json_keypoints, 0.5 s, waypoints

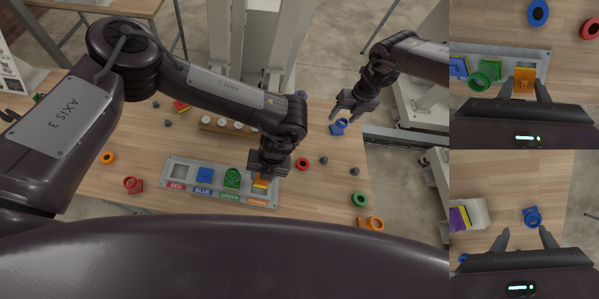R 583 -411 96, 1 0 -100, -13 -99 0, 62. L 343 -108 96, -7 2 -100, -16 -99 -1, 43. Base. Head 2 62. Camera 122 -2 689, 47 2 -88, 4 -100 0
{"right": {"points": [581.7, -410.6, 216.2, 588.9, -370.0, 96.2, 578.0, -451.7, 96.2]}, "left": {"points": [351.5, -110.0, 215.4, 338.4, -139.0, 95.4, 348.4, -76.8, 95.9]}, "base": [0.0, 0.0, 0.000], "head": [0.039, 1.077]}

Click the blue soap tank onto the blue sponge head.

{"right": {"points": [596.3, -437.8, 216.3, 602.2, -397.0, 96.3, 591.4, -478.7, 96.4]}, "left": {"points": [346.0, -117.2, 187.2, 333.5, -145.0, 67.4, 343.0, -86.1, 67.6]}, "base": [-0.2, -0.1, 0.000]}
